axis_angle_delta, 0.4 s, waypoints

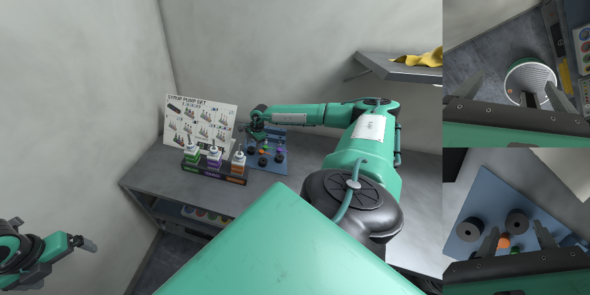R 466 -569 61, 1 1 -100, 98 -18 1, 62. L 436 232 119, 0 0 -100, 0 -100 0, 110. Base. Head -40 44. Camera 117 -53 634, 55 -46 -70, -64 -77 0

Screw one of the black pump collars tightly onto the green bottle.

right position: 0.2 0.0 -3.3; rotation: -0.76 0.64 -0.11 0.5
left position: 0.0 0.0 0.0
base: 0.0 0.0 0.0
